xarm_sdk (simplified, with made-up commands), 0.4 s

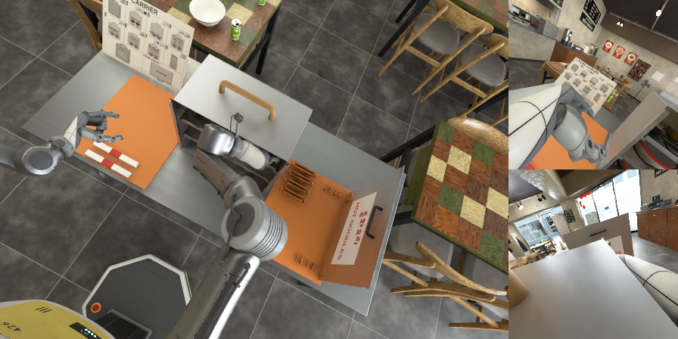R 796 -221 281, 72 -33 -60, -39 -92 4, 22, tips 14 24 134, 17 76 135, 7 48 68, -11 47 60. L 606 261 276, 63 -63 -46, -71 -71 1, 40, tips 12 -12 134, 16 -90 136, 7 -47 80, -11 -43 71. Base. Camera 382 -204 1077, 37 1 -93, 44 -88 17
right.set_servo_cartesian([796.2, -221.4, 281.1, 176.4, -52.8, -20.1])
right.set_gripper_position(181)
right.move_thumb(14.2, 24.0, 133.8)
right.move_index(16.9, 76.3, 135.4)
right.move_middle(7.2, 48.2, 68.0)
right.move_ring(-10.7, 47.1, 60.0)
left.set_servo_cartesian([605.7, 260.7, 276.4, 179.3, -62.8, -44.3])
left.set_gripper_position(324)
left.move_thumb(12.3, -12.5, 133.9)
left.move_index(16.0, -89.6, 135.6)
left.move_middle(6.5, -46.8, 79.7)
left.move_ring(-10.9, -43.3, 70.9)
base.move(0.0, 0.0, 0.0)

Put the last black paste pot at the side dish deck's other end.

right.set_servo_cartesian([795.8, -221.1, 281.3, 176.4, -52.9, -20.2])
right.set_gripper_position(189)
right.move_thumb(14.2, 23.0, 133.8)
right.move_index(16.7, 77.6, 135.4)
right.move_middle(7.2, 48.0, 67.9)
right.move_ring(-10.7, 47.2, 60.0)
left.set_servo_cartesian([605.3, 260.6, 276.8, 179.4, -62.8, -44.4])
left.move_thumb(12.1, -12.8, 133.9)
left.move_middle(6.6, -46.8, 79.8)
left.move_ring(-10.9, -44.0, 70.4)
base.move(0.0, -0.1, 0.0)
